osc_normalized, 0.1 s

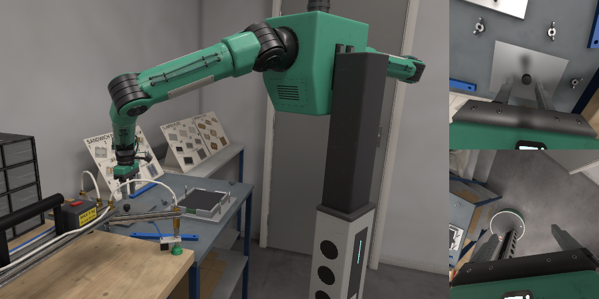R 285 -487 462, 0 0 -100, -35 -94 0, 110. L 527 479 86, -3 -2 -100, -57 82 0, 46. Base. Camera -576 971 550, 72 -65 -24, -66 -75 2

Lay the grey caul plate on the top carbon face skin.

[0.000, 0.000, 0.000, 0.000, 0.000, 0.000, -1.00, 0.003, 0.008, 0.000, -0.003, -0.005, -0.017, 0.16, 0.000, 0.000, 0.000]
